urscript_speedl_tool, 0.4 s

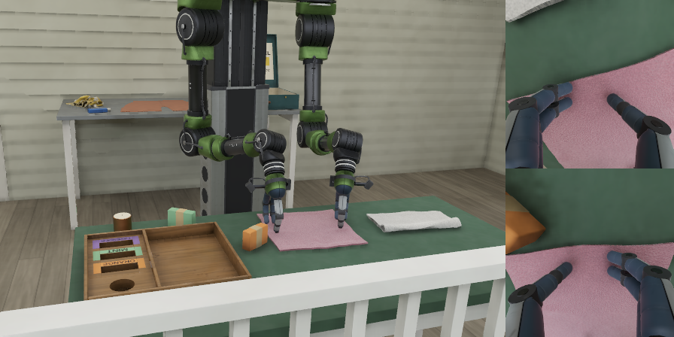R 77 548 1309, 0 100 0, -23 0 97, 48, tips 0 -33 146, 12 32 147, -12 32 147. L 285 548 1356, 0 100 0, -19 0 -98, 47, tips 0 33 146, 12 -32 147, -12 -32 147. Base. Camera 575, 1 28 96, 100 -3 0

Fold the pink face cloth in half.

speedl(in_tool([0.001, 0.001, 0.010, 0.00, 0.00, 0.00]), a=5) # right
rq_move(158) # right
set_thumb([0.000, 0.000, 0.000]) # right
set_index([0.000, 0.000, 0.000]) # right
set_middle([0.000, 0.000, 0.000]) # right
speedl(in_tool([0.000, -0.001, 0.008, 0.00, 0.00, 0.00]), a=5) # left
rq_move(159) # left
set_thumb([0.000, 0.000, 0.000]) # left
set_index([0.000, 0.000, 0.000]) # left
set_middle([0.000, 0.000, 0.000]) # left
set_base([0.000, 0.000, 0.000])
